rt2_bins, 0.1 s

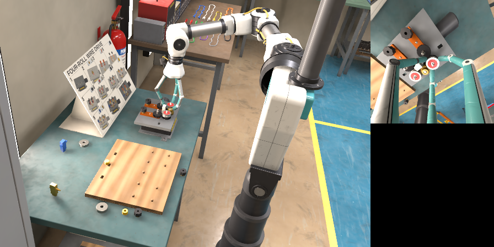R 425 -380 99, 0 0 -100, -89 -45 0, 35, tips 0 -23 199, 21 13 200, -21 12 199. Camera 85 879 918, 17 -80 -57, -95 -29 12

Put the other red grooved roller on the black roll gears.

0 128 128 128 128 128 128 190 128 126 128 129 129 128 127 129 128
